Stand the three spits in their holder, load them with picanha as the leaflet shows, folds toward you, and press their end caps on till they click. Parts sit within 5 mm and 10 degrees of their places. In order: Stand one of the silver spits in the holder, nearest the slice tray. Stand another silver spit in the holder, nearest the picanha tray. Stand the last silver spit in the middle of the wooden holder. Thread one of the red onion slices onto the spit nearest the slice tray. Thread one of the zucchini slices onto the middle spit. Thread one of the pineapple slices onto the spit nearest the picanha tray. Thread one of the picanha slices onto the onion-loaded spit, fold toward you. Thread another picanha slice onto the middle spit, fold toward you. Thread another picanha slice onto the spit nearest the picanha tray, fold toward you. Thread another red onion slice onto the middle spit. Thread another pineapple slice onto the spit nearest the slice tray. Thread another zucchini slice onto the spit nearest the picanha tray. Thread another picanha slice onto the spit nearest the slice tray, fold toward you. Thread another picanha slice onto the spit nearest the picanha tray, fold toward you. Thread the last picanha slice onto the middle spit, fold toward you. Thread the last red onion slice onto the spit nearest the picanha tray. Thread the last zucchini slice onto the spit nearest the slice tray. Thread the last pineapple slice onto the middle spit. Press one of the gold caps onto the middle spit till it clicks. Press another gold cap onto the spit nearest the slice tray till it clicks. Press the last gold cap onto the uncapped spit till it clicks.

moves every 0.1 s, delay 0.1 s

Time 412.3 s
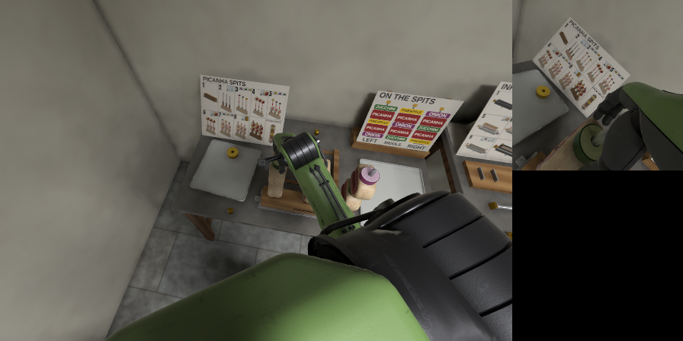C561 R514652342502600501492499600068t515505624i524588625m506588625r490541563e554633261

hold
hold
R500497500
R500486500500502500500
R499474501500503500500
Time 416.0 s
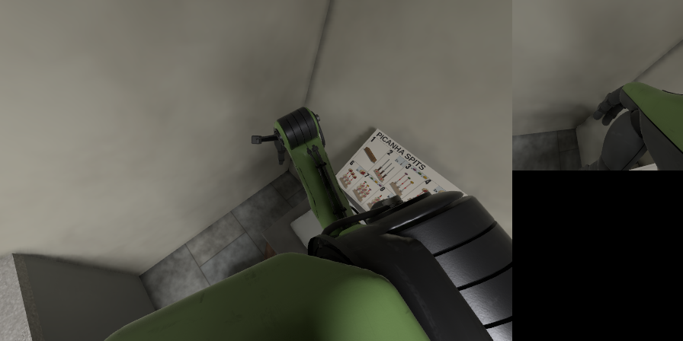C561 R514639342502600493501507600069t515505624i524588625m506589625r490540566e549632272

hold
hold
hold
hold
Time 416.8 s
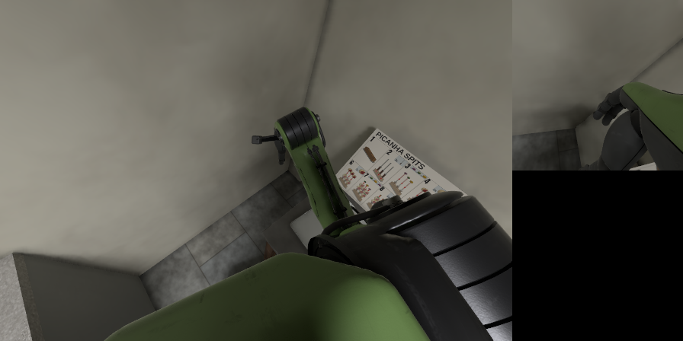C561 R514639342502600493501507600069t515505624i524588625m506589625r490540566e548632273

R515540516501505500500
R521550517501506500500
R527555514501505499500
R531556510502505499500
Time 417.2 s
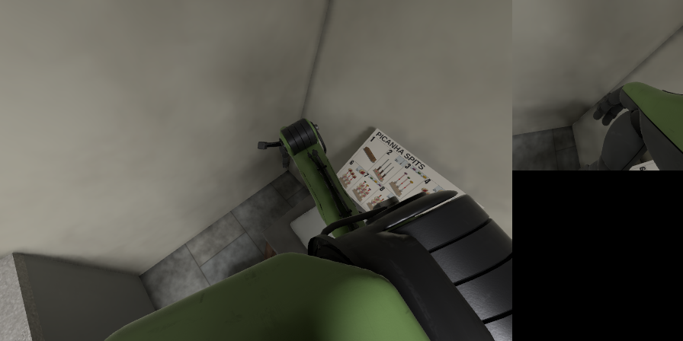C561 R520655349502600494508506600069t515505624i524588625m506589625r490540566e555631269

R534555505502505500500
R536553500502505500500
R539551496502504500500
R542548493502504500500
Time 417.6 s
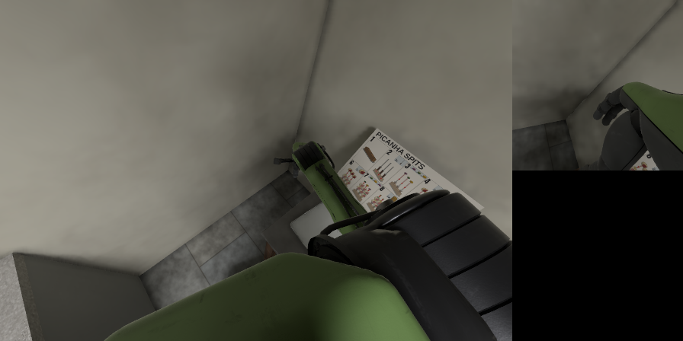C561 R533679351502600496515504599069t515505624i524588625m506589625r490540566e564630263

R545545488501504500500
R546542485501504500500
R548538482501503500500
R549535479501503500500
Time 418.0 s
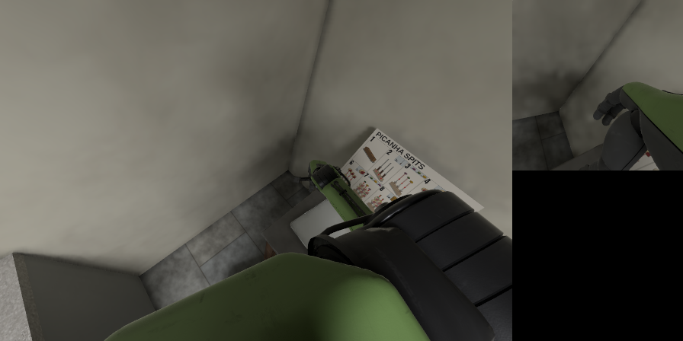C561 R552700347502600497521502598069t515505624i524588625m506589625r490540566e572626258

R551531476501503500500
R551528474501502501500
R552523472501502501500
R553519470501502501500
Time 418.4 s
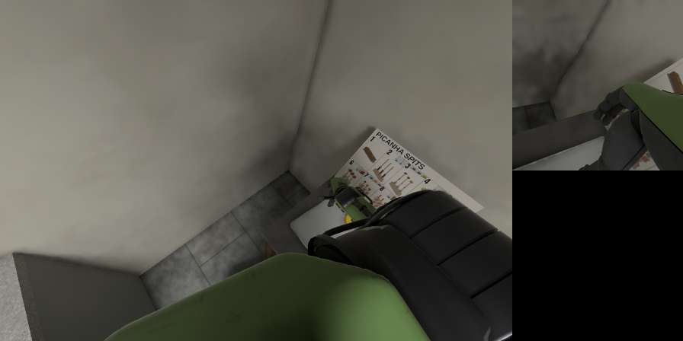C561 R574714336502600499525501597069t515505624i524588625m506589625r490540566e579622254

R553515468501502500500
R551511468500502500500
R543506472
R533502478501501501500
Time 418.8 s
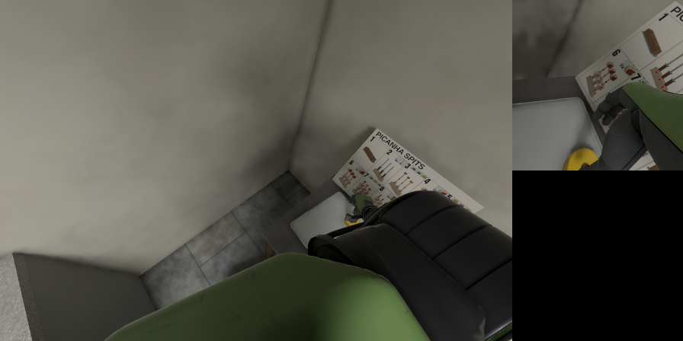C561 R597721322501600500528500596069t515505624i524588625m506589625r490540566e586618251

R518501488
hold
hold
hold
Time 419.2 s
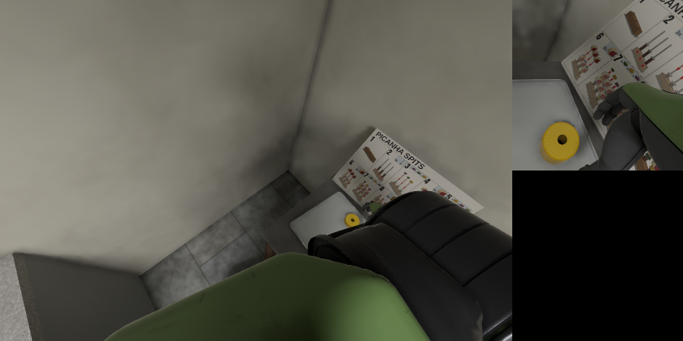C561 R606722316499600501529500596069t515505624i524588625m506589625r490540566e588616251

hold
hold
R488508503500499499500
R478516506500498499500
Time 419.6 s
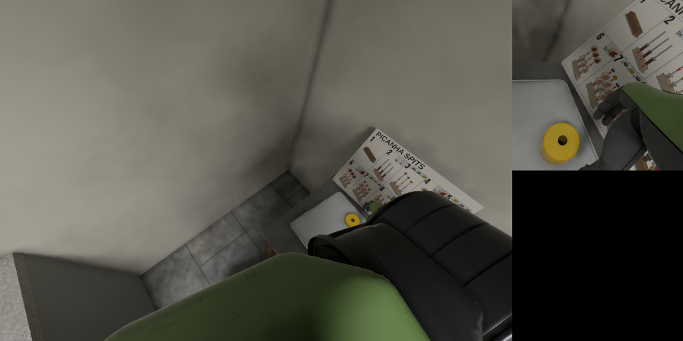C561 R606722316500600500529500596069t515505624i524588625m506589625r490540566e588616251

R479519506
R486518505
R493517502
R498514500500501500500
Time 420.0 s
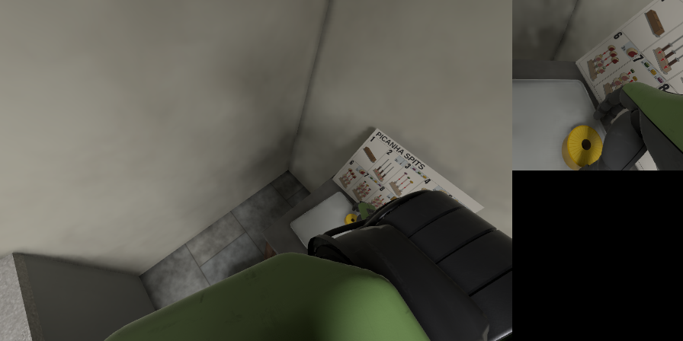C561 R598729319500600500527500596069t515505624i524588625m506589625r490540566e580622255

R500507499
hold
hold
Rt500505500i499495500m500496500
Rt500511500i499489500m500489500
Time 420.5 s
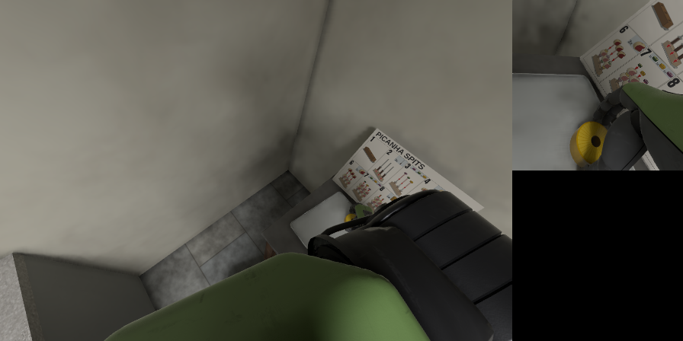C561 R598733319500600500528500596069t515505624i524588625m506589625r490540566e575624259

Rt500505500i499498500m500498500r500500499
Rt500502500i500498500m500498500r500500501
Rt500504500i500496500m500496500
Rt500504500i500495500m500495500r500500501
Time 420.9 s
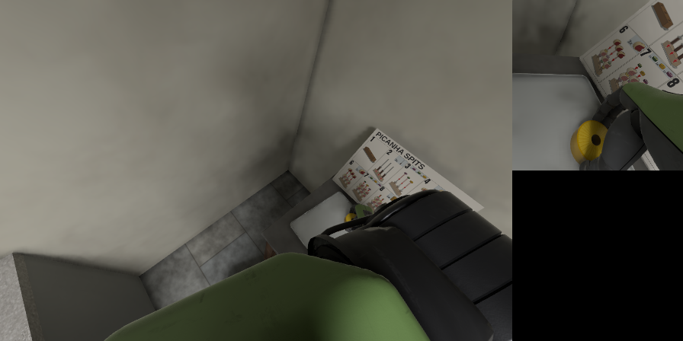C561 R598733319500600500528500596057t515512624i523583625m506583625r490540566e575624259

Rt500501500i501500500m500499500
Rt500505500i500499500m500500499r500500498
Rt501509499i500497499m500498499r500500497
Rm500497499r500500497
R500499500t501508499i499495499m500495499r500500497
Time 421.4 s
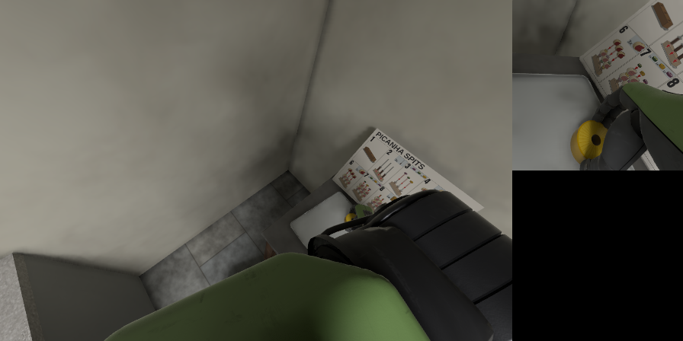C561 R598733319500600500528500596051t515514624i524580625m506581625r490540565e575624259

R500493501i499494500m500494499r500500497
R499486502500499500500r500500497
R494480507500498500500t500508499i500495500r500500497
R487476516501499500500
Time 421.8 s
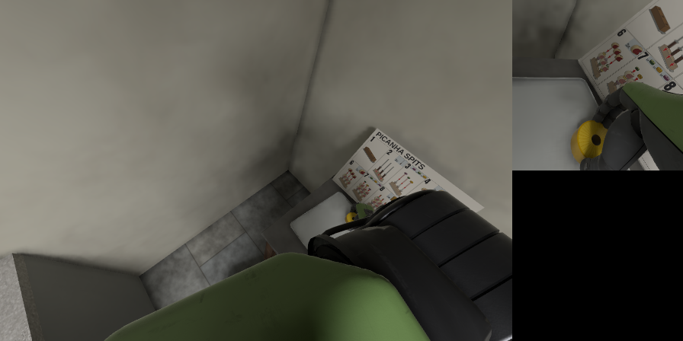C561 R598730319500600500527500596049t515515624i523579625m506579625r490540561e579623256

R478475530502500500500m500497500r500501497
R469475540502502500500
R464471546502503500500
R462467544502503501500m500496499r500501498
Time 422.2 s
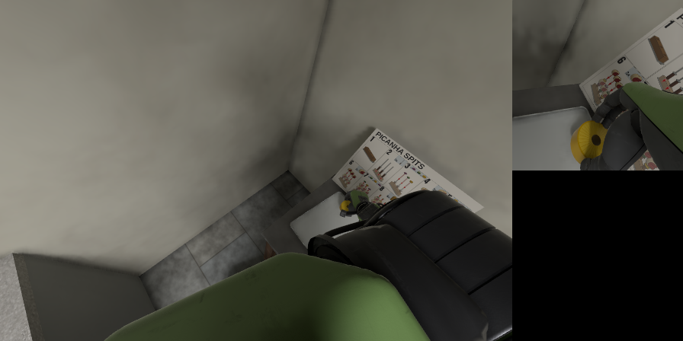C561 R588720331500600502527498596049t515515624i524579625m506579625r490541558e582620255

R462463541503503501500
R464460537503503501500
R464456534503503501500
R464453530503503501500
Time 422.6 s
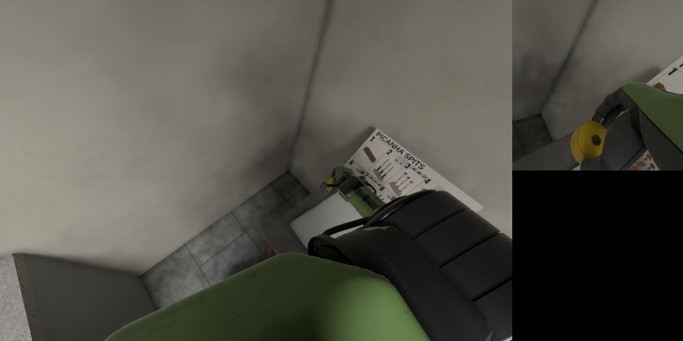C561 R572704349499600506532495595049t515515624i524579625m506579625r490542556e580621260

R465450525502503500500
R466447521502503500500
R468444515503503501500
R470442510503503501500
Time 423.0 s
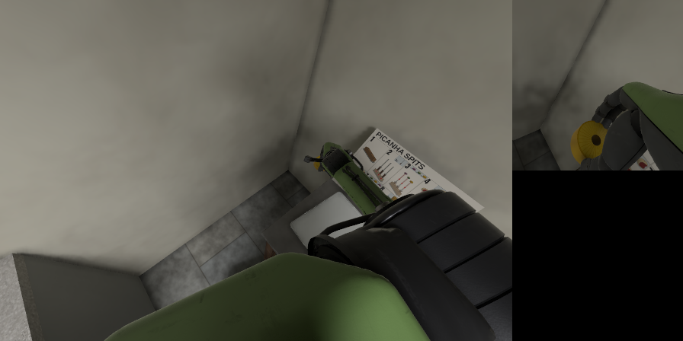C561 R557682361499600509536492593049t515515624i524579625m506579625r490542556e578621266

R472441504502503501500
R473440500502504501500
R475439494503504502500
R478441488503503502500
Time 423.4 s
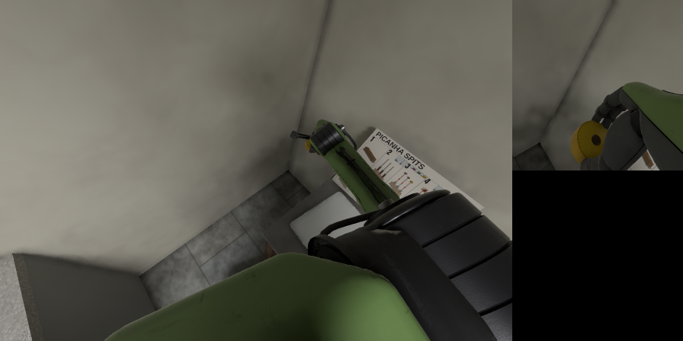C561 R545656364498599514541488590049t515515624i524579625m506579625r490542556e576621272

R484451485502503501500
R490463487501503501500
R495480492
R498494497
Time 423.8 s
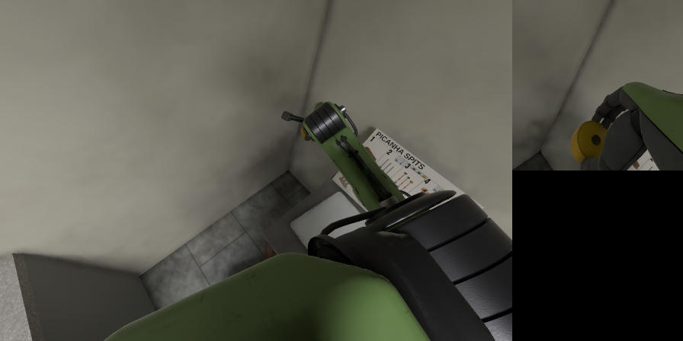C561 R538634358496598518546486588049t515515624i524579625m506579625r490542556e574620278

hold
hold
hold
hold
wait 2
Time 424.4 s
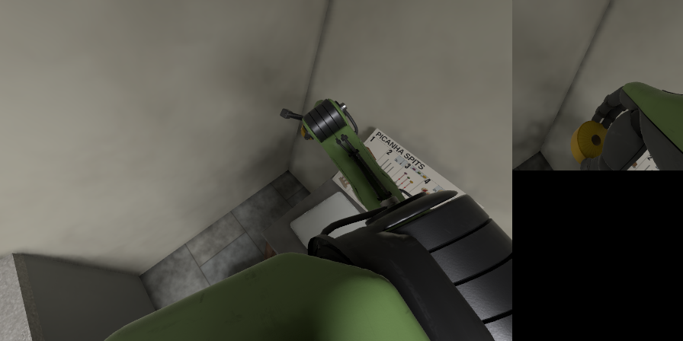C561 R537632358496598518546486587049t515515624i524579625m506579625r490542556e574620278

hold
B498500498
B493500490
B485500479
B477501468
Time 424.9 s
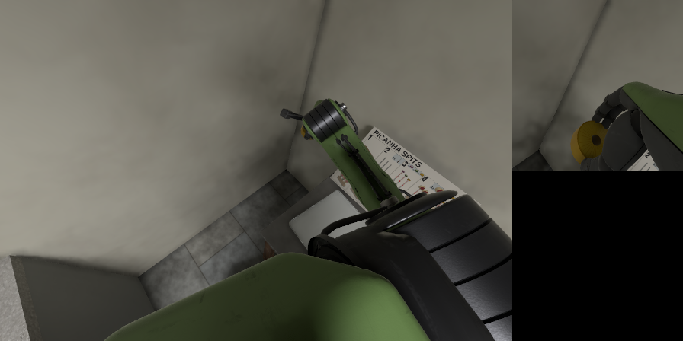C561 R537633357497598517546486588049t515515624i524579625m506579625r490542556e574620278

B469501459
B463502451
R501499498 B457502443
B452503436
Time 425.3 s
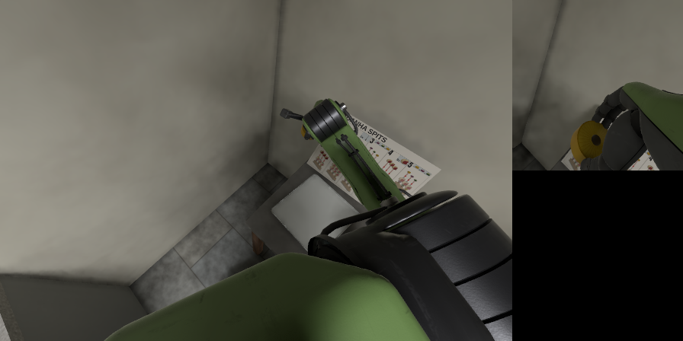C561 R537632357496598517546486588049t515515624i524579625m506579625r490542556e571620282

B448503430
B445504426
R501498497 B443504423
B442504422
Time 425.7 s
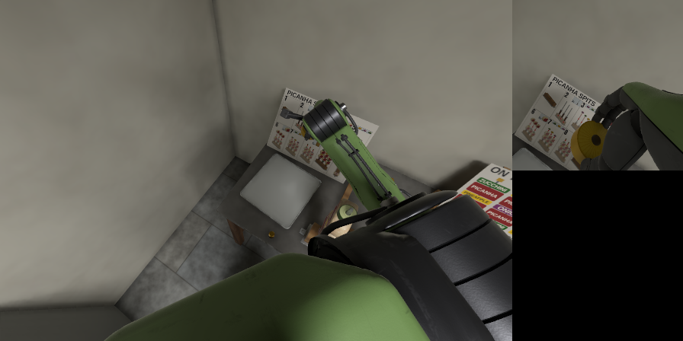C561 R537633357496598517546486587049t515515624i524579625m506579625r490542556e570620283

R499499499500500500500 B443504423
B445504424
B448504428
B451504434
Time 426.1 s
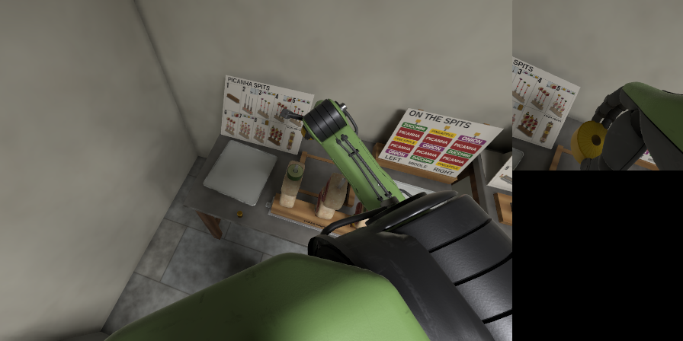C561 R537633358496598518547486587049t515515624i524579625m506579625r490542556e571620283

B455503441
B460503449
B467502457
B475502466
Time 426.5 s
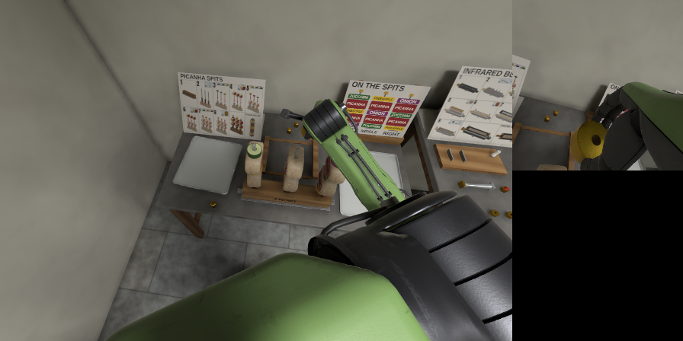C561 R537632358496598518547486587049t515515624i524579625m506579625r490542556e572620282

R498500502 B482501477
Rt502508500r500501500 B490501486
R497500503
hold
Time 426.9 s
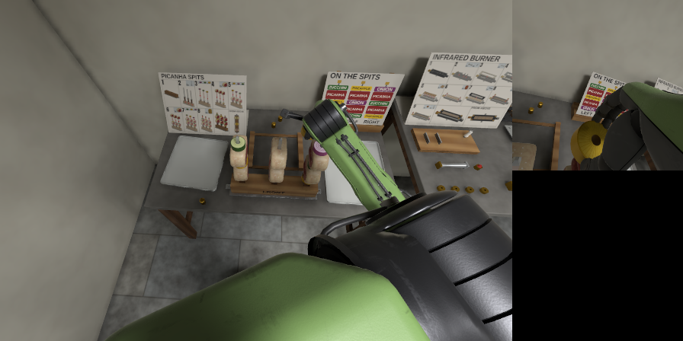C561 R537632358496598518546486587049t515515624i524579625m506579625r490543556e574620279

hold
hold
Rt500509499
hold
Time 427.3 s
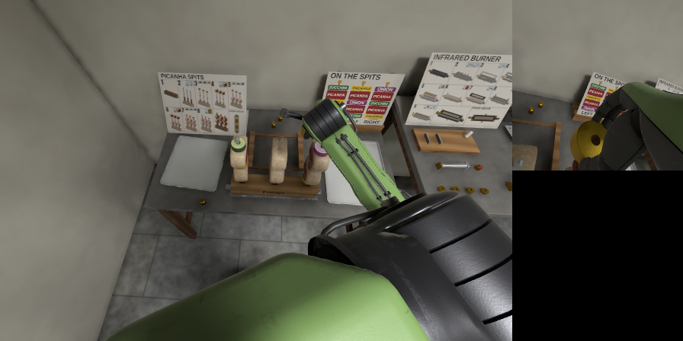C561 R537632358496598517546486588049t516515625i524579625m506579625r490543556e574621278

R500500499
hold
hold
hold
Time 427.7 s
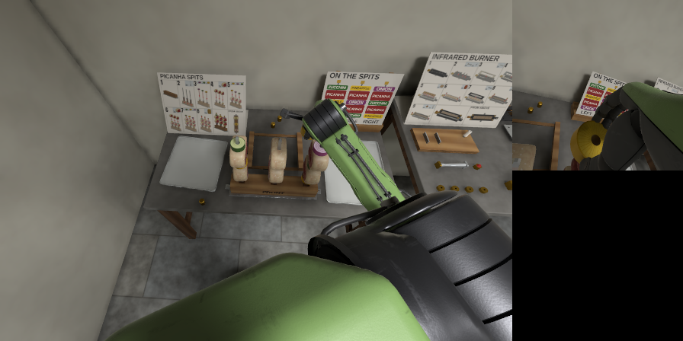C561 R537632357496598517546486587049t516515625i524579625m506579625r490543556e574620278

R486502504495494498500 B500500500
R472503508490488497500
R462501510489484496500
R461499509490483497500
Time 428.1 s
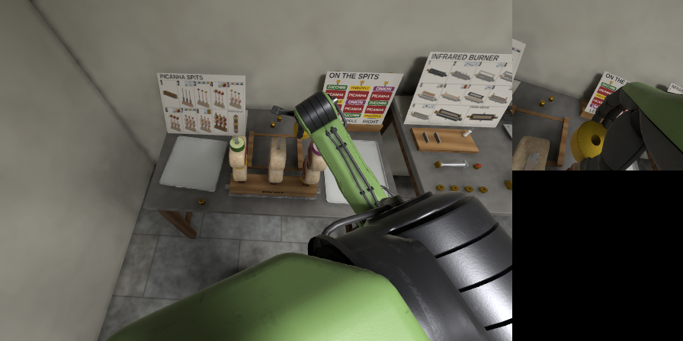C561 R529633360498600508536494593049t516515625i524579625m506579625r490543556e564624282

R475498504494489498500
R492499500
hold
R501500499500500500500
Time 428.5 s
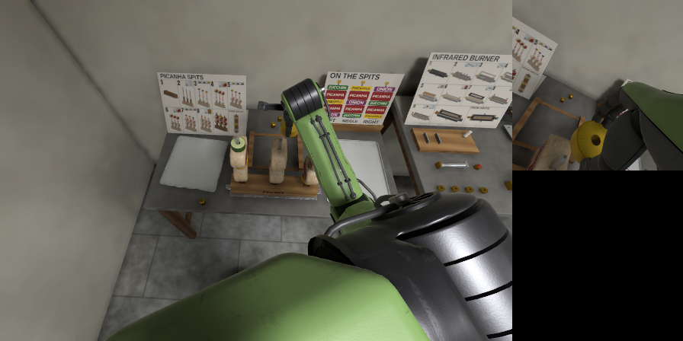C561 R521633361500600500523500597049t516515625i524579625m506579625r490543556e552626287

Rt499509499m500497500
hold
hold
hold
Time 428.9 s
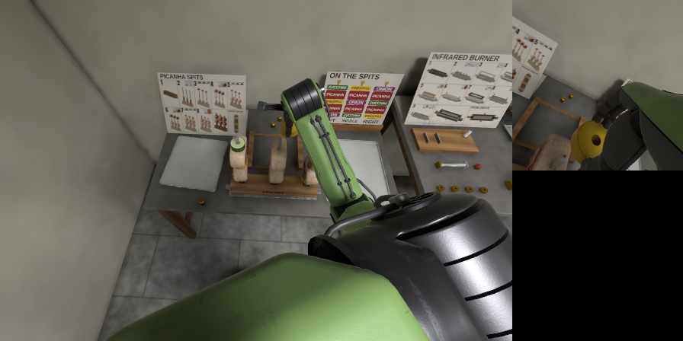C561 R521633361500600500522500597049t514515625i524579625m506579625r490543556e552626287

R501499499
hold
hold
hold
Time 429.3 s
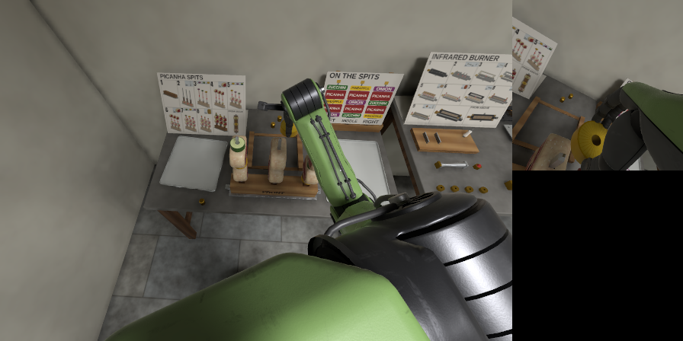C561 R521633361500600500522500597049t514515624i524579625m506579625r490543556e552626287

R490500494500493499500t502508499
R481502489500487499500
R483505490501488499500
R489508493501492499500
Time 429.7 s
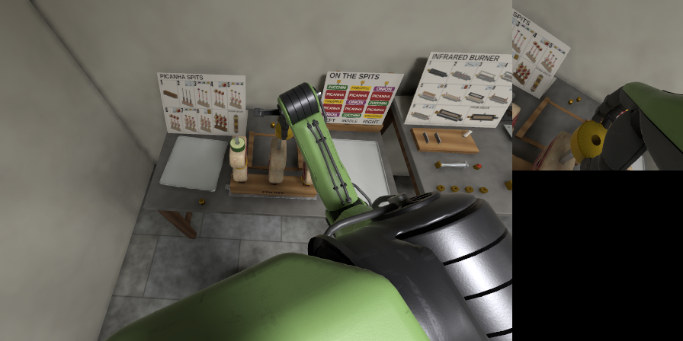C561 R516634358501600500511500599049t515515624i524579625m506579625r490543556e549627285

R495511497500496500500
R498512500
R499513500500499500500
R499513500500498500500
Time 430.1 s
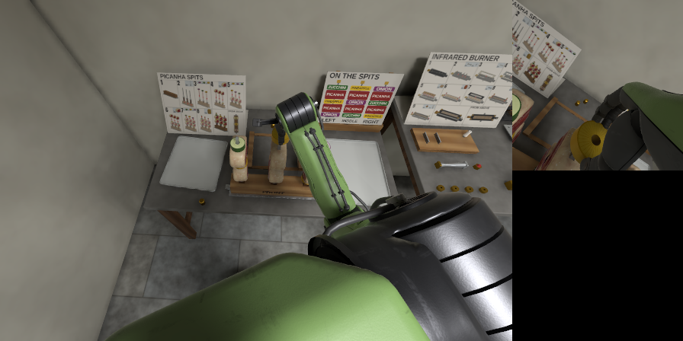C561 R514638357501600501505499600049t515515624i524579625m506579625r490543556e548629281

R499516499
R500521499500498500500
R500525500500498500500
R500524500500498500500
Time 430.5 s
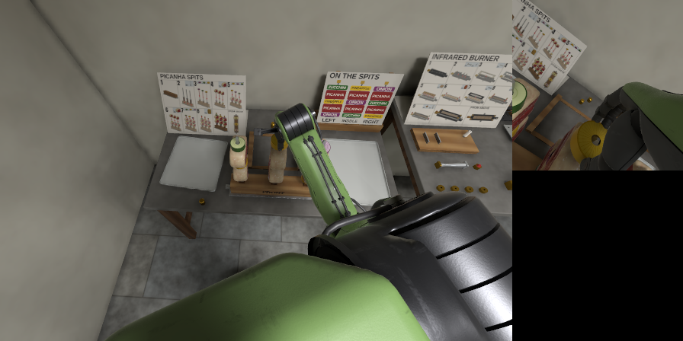C561 R515647357502600500502500600049t515515624i524579625m506579625r490543556e549631277

R500515500
R500505500501499500500
hold
R500499500500500500500
